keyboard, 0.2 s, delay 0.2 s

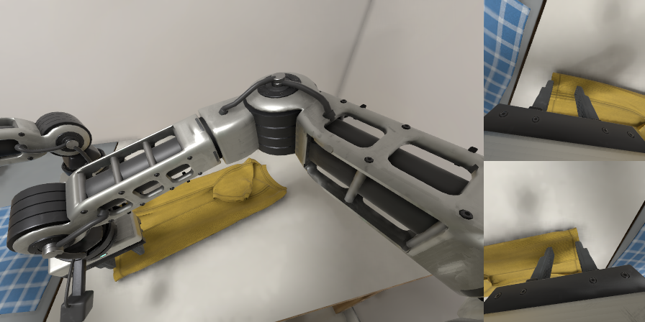R -231 393 149, -10 98 18, -87 0 -49, 42. L -299 393 265, 0 100 0, 88 0 48, 42. Base. Head -12 43. Camera 1229, 0 68 73, 100 0 0

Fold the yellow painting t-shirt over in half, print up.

-
